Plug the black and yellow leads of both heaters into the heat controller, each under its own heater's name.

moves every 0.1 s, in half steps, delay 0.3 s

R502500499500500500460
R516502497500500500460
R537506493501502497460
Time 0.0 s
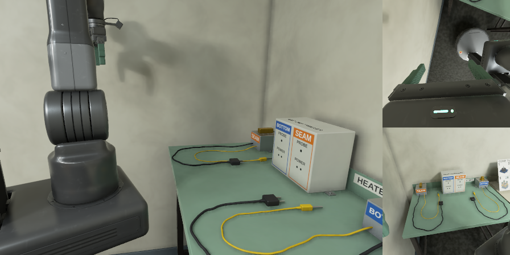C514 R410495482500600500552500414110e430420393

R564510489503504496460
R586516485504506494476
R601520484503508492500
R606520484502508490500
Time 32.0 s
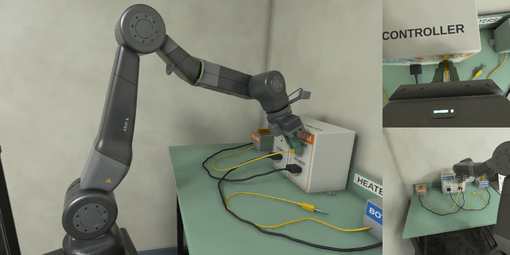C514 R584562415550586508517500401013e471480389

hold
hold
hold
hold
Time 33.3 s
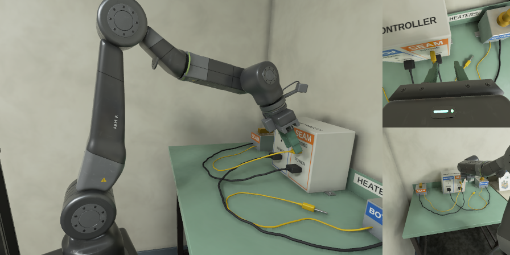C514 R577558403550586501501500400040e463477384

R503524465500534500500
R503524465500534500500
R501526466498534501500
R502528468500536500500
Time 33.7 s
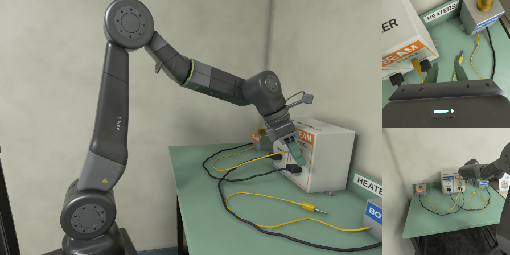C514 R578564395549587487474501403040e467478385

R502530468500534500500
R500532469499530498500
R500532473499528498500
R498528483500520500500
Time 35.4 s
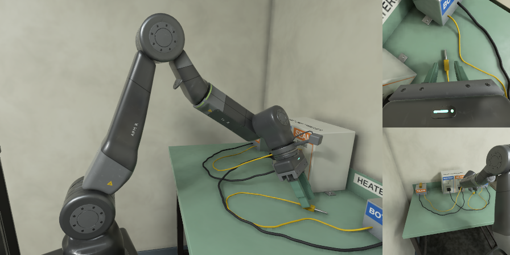C514 R580588382539587468437500422040e483485389

R497498499
hold
R499498498500500500460
hold
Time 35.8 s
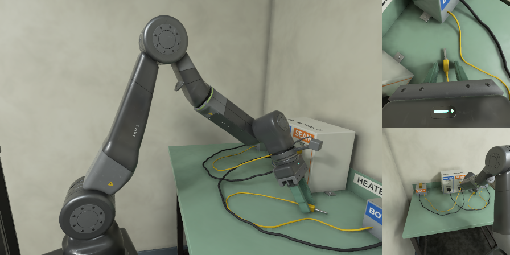C514 R580589382539587469437500422040e484485389

R498498501
hold
hold
hold
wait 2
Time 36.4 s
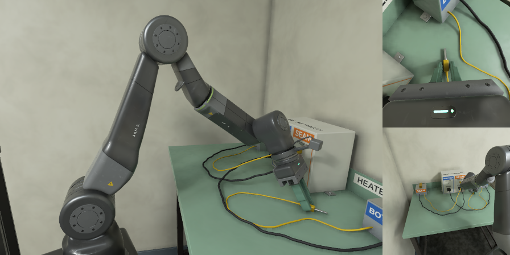C514 R580589382539587469437500422013e484485389

R497478499
R497454499
R498426501500498500500
R499408503500492500500
R496400515500482500500
R491406531500472500500
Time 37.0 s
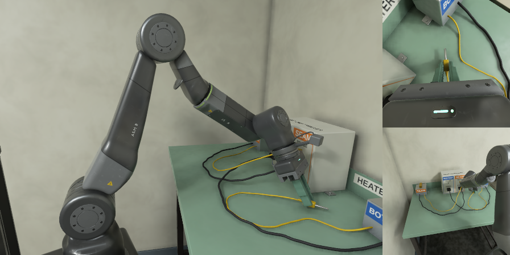C514 R580583382539587469437500422013e480483388

R484428550500468500500
R479452566500466500500
R478472573500464500500
R477486576500464500500
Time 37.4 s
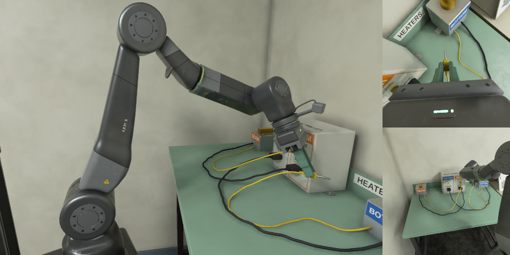C514 R579563387543587475450500413013e468479385

R475492577500464500500
R475492577502466499500
R473492578502466499500
R473492582500464500500
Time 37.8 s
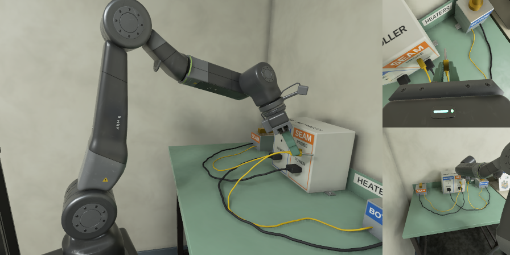C514 R574557403548587487475499403013e462477386

R471492590500466500500
R471496595501468502500
R478508587501478502500
R490522570502488499500
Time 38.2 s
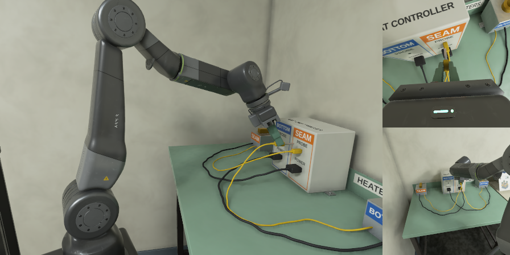C514 R569556421550586500502499400013e459477387

R501528544
R509526518
R506516504
hold
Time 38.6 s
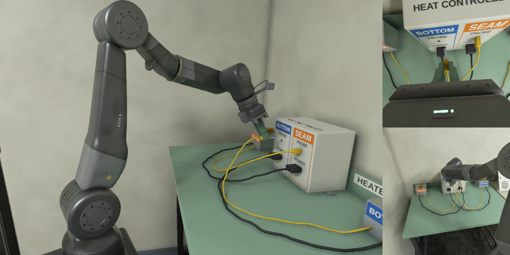C514 R566559439550586508516500401013e462478392

hold
hold
hold
R514498502500498500500
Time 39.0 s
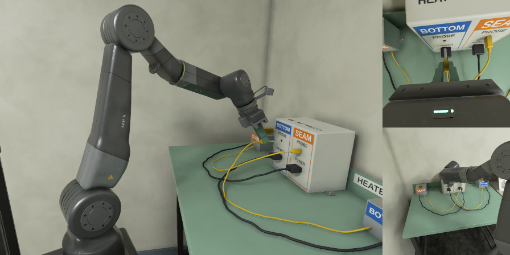C514 R567562440550586508516500401013e463478393

R530498503
R533500504
R527500505
R525498506500500500500
R526498503
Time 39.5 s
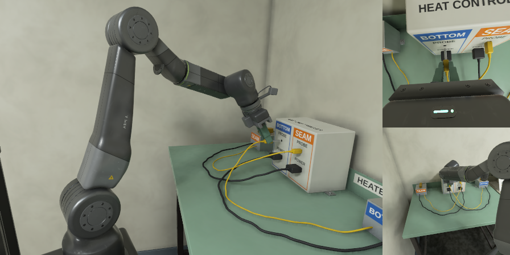C514 R572562441549587508517500401013e467480395

R526500503
R527502505501500497500
R529502504502500495500
R531504505
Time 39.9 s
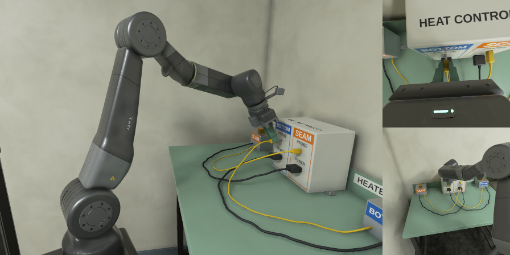C514 R577562442549587508517500401013e471482398

R527504505500500496500
R524504504
hold
hold
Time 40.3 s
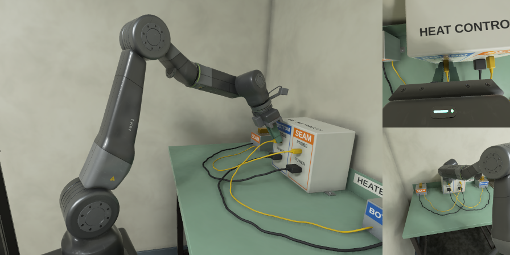C514 R580562442549587508517500401013e473483399

R510500502501500497500
R497498499500500500500
R495498498
hold
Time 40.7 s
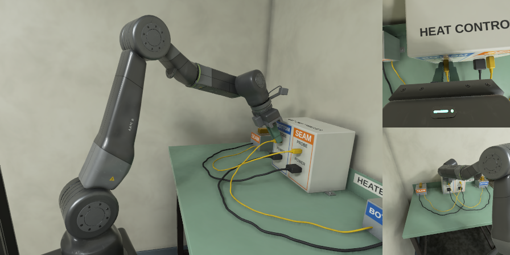C514 R580562442549587508517500401013e473483399

hold
hold
hold
R497498499500500500527
hold
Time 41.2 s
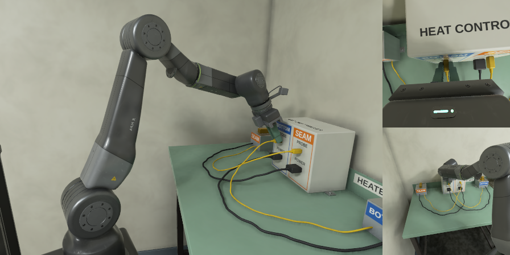C514 R580562442549587508517500401013e472482398

hold
hold
hold
hold
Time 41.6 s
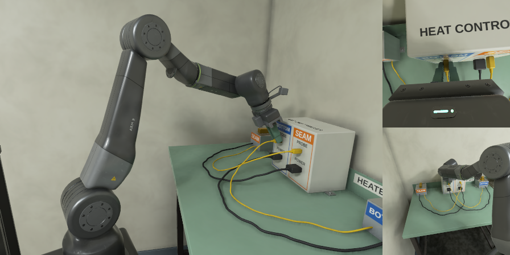C514 R580562442549587508517500401013e472482399

hold
hold
R492484497
R482468495
R464450491
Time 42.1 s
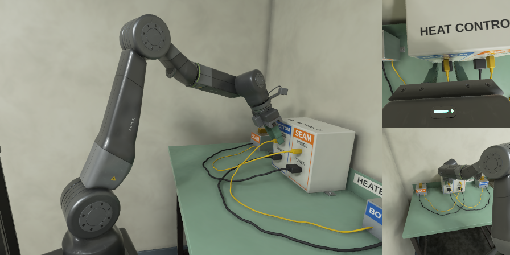C514 R579562442549587508517500401040e472482399

R448442490
R438440488
R434446488
R438456488
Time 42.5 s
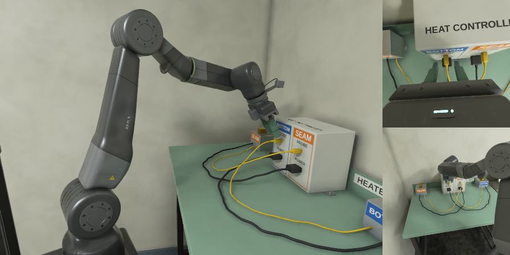C514 R572552441549587508517500401040e465479394

R446466491
R461476493
R475484494
R488492497
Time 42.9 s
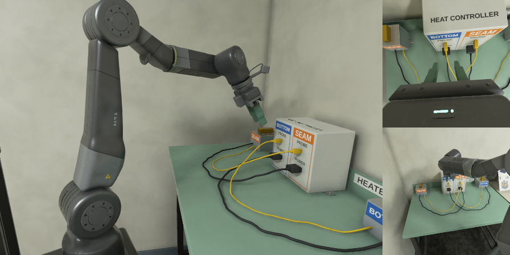C514 R559542439549587508517500401040e453476386

hold
hold
hold
R499498498
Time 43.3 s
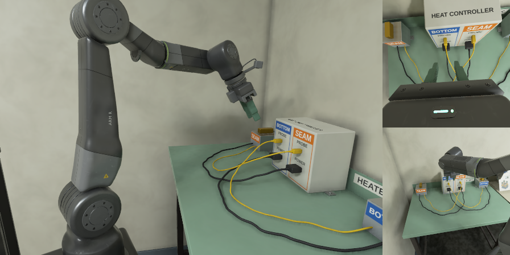C514 R556540438549587508517500401040e451475384

hold
hold
hold
hold
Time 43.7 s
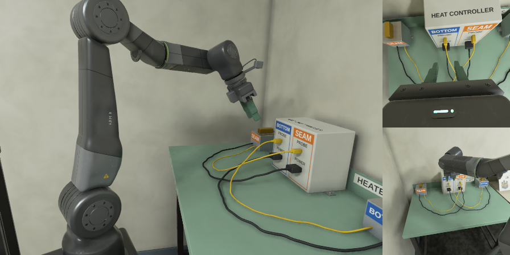C514 R556540438549587508517500401040e451475384

hold
hold
hold
hold
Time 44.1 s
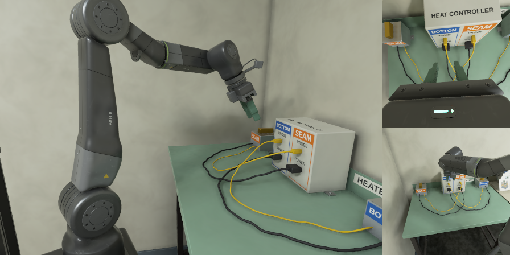C514 R556540438549587508517500401040e451475384

done
